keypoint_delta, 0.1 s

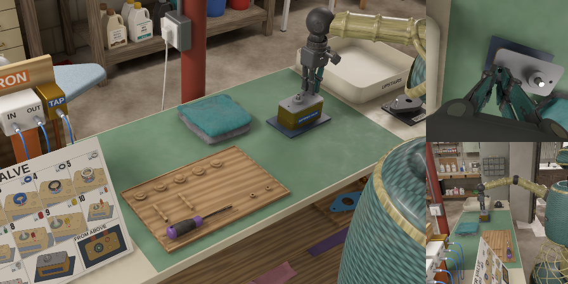R 346 935 1560, 1 100 1, -79 1 -61, 10. Base. Camera 1043, 2 60 80, 100 -3 0

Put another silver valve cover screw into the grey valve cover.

R500502500496500498504500503 B500500500
